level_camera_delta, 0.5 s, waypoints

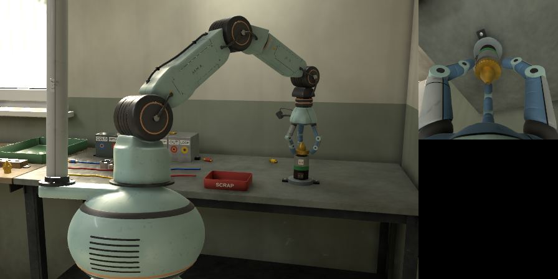R 325 301 1507, 0 100 0, 90 0 44, 56, tips 0 -36 147, 32 18 147, -31 18 146. Base. Camera 422, 0 17 98, 100 0 0

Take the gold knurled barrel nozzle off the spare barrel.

R500500500500624500501i500500500m501500500 B500500500
